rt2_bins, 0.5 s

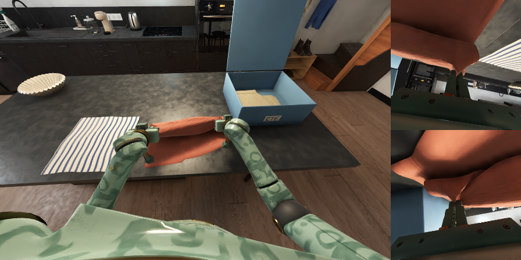R 598 -46 86, 78 18 -60, -23 97 -1, 4. L 442 271 143, 80 20 -56, -25 97 -1, 4. Base. Head 10 50. Camera 108 13 579, 63 11 -77, 17 -99 0

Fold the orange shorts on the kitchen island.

0 124 126 117 134 105 128 248 102 121 93 132 108 128 255 128 128 128 128 128
